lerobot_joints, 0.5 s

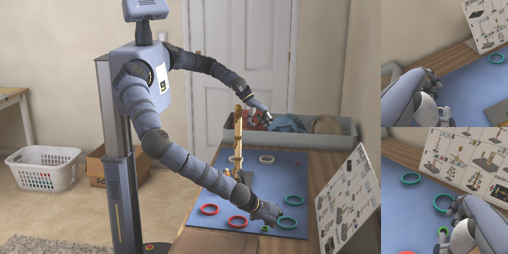R joints 51 52 -83 61 136 -29 -37, 574 -315 49, -12 46 -88, 97 24 0, 20, tips 17 22 106, 17 72 108, 6 44 74, -10 40 66, -21 39 59. L joints 52 61 -71 119 40 -53 71, 506 183 210, 0 -30 -95, -100 1 -1, 22, tips 16 -21 106, 17 -73 107, 6 -44 74, -10 -40 66, -21 -39 60. Torso joints 820. Base. Camera 654 -1616 892, -24 91 -35, 97 24 -4
{"right_j1.pos": 50.6, "right_j2.pos": 51.8, "right_j3.pos": -83.5, "right_j4.pos": 61.2, "right_j5.pos": 135.7, "right_j6.pos": -29.3, "right_j7.pos": -36.7, "right_grip.pos": 21, "right_thumb_x.pos": 17.2, "right_thumb_y.pos": 22.4, "right_thumb_z.pos": 106.3, "right_index_x.pos": 16.8, "right_index_y.pos": 71.6, "right_index_z.pos": 107.5, "right_middle_x.pos": 6.3, "right_middle_y.pos": 43.7, "right_middle_z.pos": 74.4, "right_ring_x.pos": -9.7, "right_ring_y.pos": 40.4, "right_ring_z.pos": 66.3, "right_little_x.pos": -20.9, "right_little_y.pos": 38.8, "right_little_z.pos": 59.4, "left_j1.pos": 51.6, "left_j2.pos": 60.9, "left_j3.pos": -70.7, "left_j4.pos": 119.2, "left_j5.pos": 40.3, "left_j6.pos": -53.0, "left_j7.pos": 71.1, "left_grip.pos": 23, "left_thumb_x.pos": 16.2, "left_thumb_y.pos": -21.1, "left_thumb_z.pos": 106.4, "left_index_x.pos": 16.6, "left_index_y.pos": -72.8, "left_index_z.pos": 107.3, "left_middle_x.pos": 6.1, "left_middle_y.pos": -43.6, "left_middle_z.pos": 73.9, "left_ring_x.pos": -9.7, "left_ring_y.pos": -40.2, "left_ring_z.pos": 65.8, "left_little_x.pos": -20.9, "left_little_y.pos": -39.3, "left_little_z.pos": 59.7, "t1.pos": 819.6, "forward.pos": 0.0, "left.pos": 0.0, "turn_left.pos": 0.0}

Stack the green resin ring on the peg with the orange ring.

{"right_j1.pos": 50.6, "right_j2.pos": 51.7, "right_j3.pos": -83.5, "right_j4.pos": 61.2, "right_j5.pos": 135.7, "right_j6.pos": -29.4, "right_j7.pos": -36.7, "right_grip.pos": 21, "right_thumb_x.pos": 16.8, "right_thumb_y.pos": 22.2, "right_thumb_z.pos": 105.8, "right_index_x.pos": 16.8, "right_index_y.pos": 71.8, "right_index_z.pos": 107.6, "right_middle_x.pos": 6.3, "right_middle_y.pos": 43.7, "right_middle_z.pos": 74.1, "right_ring_x.pos": -9.8, "right_ring_y.pos": 39.7, "right_ring_z.pos": 65.8, "right_little_x.pos": -21.3, "right_little_y.pos": 38.9, "right_little_z.pos": 59.1, "left_j1.pos": 57.0, "left_j2.pos": 59.3, "left_j3.pos": -72.3, "left_j4.pos": 113.5, "left_j5.pos": 49.5, "left_j6.pos": -50.7, "left_j7.pos": 60.5, "left_grip.pos": 23, "left_thumb_x.pos": 16.2, "left_thumb_y.pos": -21.0, "left_thumb_z.pos": 106.4, "left_index_x.pos": 16.4, "left_index_y.pos": -72.7, "left_index_z.pos": 107.3, "left_middle_x.pos": 6.1, "left_middle_y.pos": -43.6, "left_middle_z.pos": 73.8, "left_ring_x.pos": -9.7, "left_ring_y.pos": -40.4, "left_ring_z.pos": 65.4, "left_little_x.pos": -20.7, "left_little_y.pos": -39.3, "left_little_z.pos": 59.8, "t1.pos": 819.4, "forward.pos": 0.0, "left.pos": 0.1, "turn_left.pos": 0.0}
